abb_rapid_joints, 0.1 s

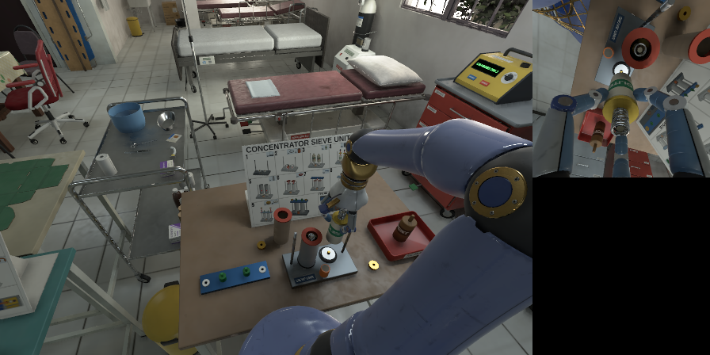R joints 91 17 73 120 -19 56 -2, 375 -158 207, 0 1 -100, 99 -11 -1, 40, tips 0 -29 146, 24 14 146, -24 14 146. Torso joints 581. Base. Camera 20 132 760, 71 -16 -69, -23 -97 0
MoveAbsJ [90.9,16.9,72.7,120.4,-19.2,56.3,-1.8], vmax, fine, tool0;
g_MoveTo 40.4;
Set_thumb [0.0,-28.8,146.3];
Set_index [24.1,13.9,146.0];
Set_middle [-24.1,14.2,146.3];
Set_torso [581.1];
Set_base [0.0,0.0,0.0];

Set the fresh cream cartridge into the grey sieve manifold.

MoveAbsJ [82.6,21.9,64.5,124.4,-26.5,49.0,4.5], vmax, fine, tool0;
g_MoveTo 25.5;
Set_thumb [0.0,-18.9,142.8];
Set_index [11.4,7.5,141.0];
Set_middle [-10.8,6.5,140.7];
Set_base [0.2,0.0,0.0];
